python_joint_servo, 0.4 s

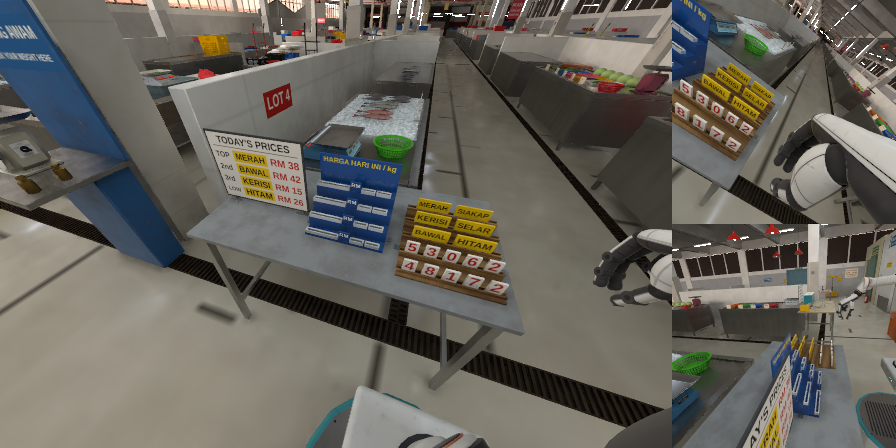R joints 48 -10 108 12 71 -78, 452 -265 234, 0 0 -100, 100 0 0, 20, tips 21 46 177, 33 87 178, 9 87 178, -14 57 94, -30 56 85. Torso joints 351. Base. Head 20 42. Camera 19 184 637, 70 26 -66, 34 -94 0
arm.servo_j([0.839, -0.183, 1.881, 0.206, 1.232, -1.358])
arm.gripper.move(0.020)
arm.move_thumb(0.021, 0.046, 0.177)
arm.move_index(0.033, 0.087, 0.178)
arm.move_middle(0.009, 0.087, 0.178)
arm.move_ring(-0.014, 0.057, 0.094)
arm.move_little(-0.030, 0.056, 0.085)
torso.move(0.351)
base.move(0.000, 0.000, 0.000)
head.move(0.350, 0.727)

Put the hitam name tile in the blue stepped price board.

arm.servo_j([0.628, -0.149, 1.885, 0.208, 1.050, -1.123])
arm.gripper.move(0.019)
arm.move_index(0.033, 0.086, 0.178)
arm.move_middle(0.009, 0.086, 0.177)
head.move(0.347, 0.727)
